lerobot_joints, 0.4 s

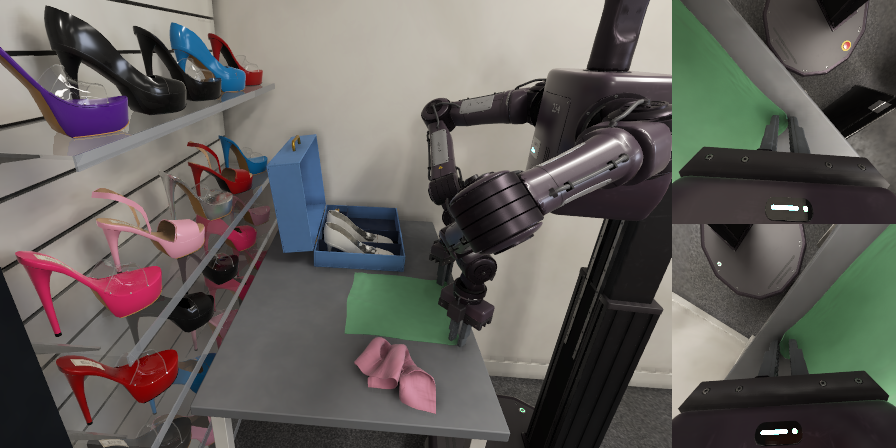R joints 78 32 -126 118 -53 -29 31, 279 -114 13, 3 3 -100, 67 75 4, 14. L joints 76 38 -126 121 -52 -33 33, 265 139 13, 3 -3 -100, -74 67 -4, 14. Torso joints 809. Base. Camera 436 890 629, 15 -90 -42, -98 -18 2
{"right_j1.pos": 77.8, "right_j2.pos": 31.6, "right_j3.pos": -126.1, "right_j4.pos": 117.8, "right_j5.pos": -53.0, "right_j6.pos": -29.4, "right_j7.pos": 31.5, "right_grip.pos": 13, "left_j1.pos": 76.0, "left_j2.pos": 38.2, "left_j3.pos": -126.2, "left_j4.pos": 121.1, "left_j5.pos": -52.2, "left_j6.pos": -32.9, "left_j7.pos": 33.2, "left_grip.pos": 13, "t1.pos": 808.6, "forward.pos": 0.0, "left.pos": 0.0, "turn_left.pos": 0.0}

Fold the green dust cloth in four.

{"right_j1.pos": 77.3, "right_j2.pos": 30.3, "right_j3.pos": -125.7, "right_j4.pos": 117.4, "right_j5.pos": -54.0, "right_j6.pos": -29.6, "right_j7.pos": 32.7, "right_grip.pos": 6, "left_j1.pos": 75.4, "left_j2.pos": 37.1, "left_j3.pos": -125.7, "left_j4.pos": 120.7, "left_j5.pos": -52.7, "left_j6.pos": -33.1, "left_j7.pos": 34.6, "left_grip.pos": 6, "t1.pos": 808.0, "forward.pos": 0.1, "left.pos": 0.0, "turn_left.pos": 0.0}
